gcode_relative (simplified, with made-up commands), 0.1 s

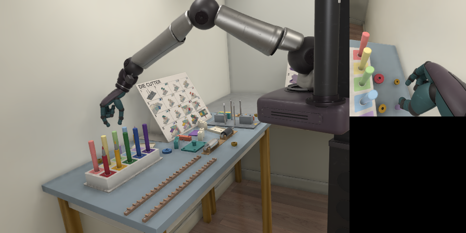R 618 438 163, 0 0 -100, 43 90 0, 17, tips 15 24 124, 15 69 125, 6 43 73, -10 40 65, -21 39 59. Base. Camera -356 853 420, 78 -58 -25, -61 -78 -11

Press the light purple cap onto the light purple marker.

G91 G1 X12.1 Y-5.2 Z-17.9 A-0.1 B0.3 C-1.6 S16.8
M100 (ring) 0.3 0.0 1.1
